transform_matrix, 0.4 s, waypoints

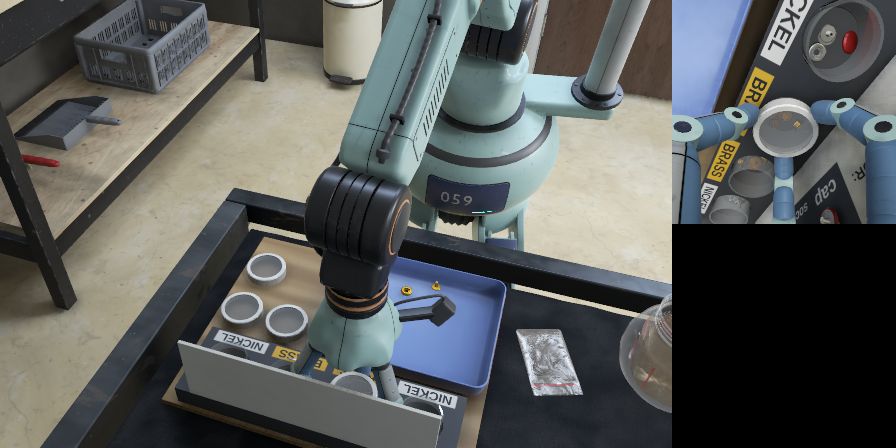R 565 -133 54, 1 0 -100, 98 -20 1, 49, tips 0 -31 146, 29 16 146, -29 16 146. Base. Camera 982 -84 668, -74 -12 -66, -16 99 0
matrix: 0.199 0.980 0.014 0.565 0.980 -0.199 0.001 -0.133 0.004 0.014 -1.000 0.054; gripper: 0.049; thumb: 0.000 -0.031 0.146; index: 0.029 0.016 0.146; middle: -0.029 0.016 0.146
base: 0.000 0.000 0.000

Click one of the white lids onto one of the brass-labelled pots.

matrix: 0.199 0.980 0.014 0.563 0.980 -0.199 0.001 -0.135 0.004 0.014 -1.000 0.072; gripper: 0.057; thumb: 0.000 -0.036 0.146; index: 0.033 0.018 0.146; middle: -0.033 0.018 0.146
